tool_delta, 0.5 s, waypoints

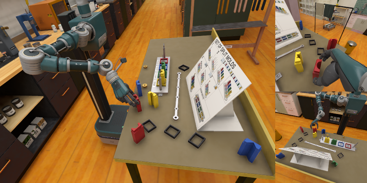R -96 552 629, 49 87 8, 20 -2 -98, 66, tips 15 6 124, 24 87 126, 6 87 125, -10 40 65, -21 39 59. Base. Camera 1481, -9 62 78, 99 14 0

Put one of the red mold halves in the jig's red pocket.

R515520468494494511491t500505500i499498500m500497500r500500501l500500500 B500500500
